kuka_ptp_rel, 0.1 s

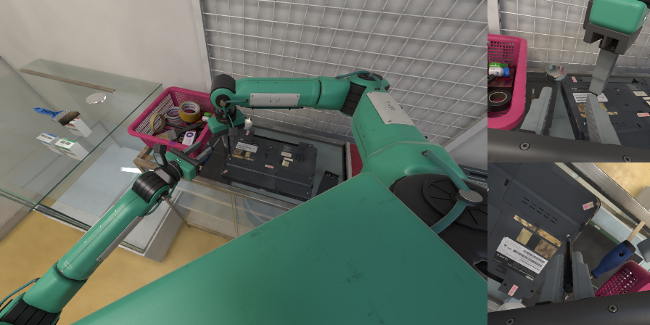R joints 74 44 -82 109 -102 91 -117, 547 -186 136, 1 0 -100, -2 100 0, 9. L joints 34 26 -61 111 -152 23 14, 552 -93 152, 49 -85 -17, -86 -50 0, 40. Torso joints 813. Camera 121 -34 644, 52 -26 -81, -45 -89 0

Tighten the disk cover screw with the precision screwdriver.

R: PTP_REL {A1 0.42, A2 0.06, A3 -0.55, A4 -0.14, A5 0.32, A6 -0.41, A7 -11.99}
R: GRIP(0.0)
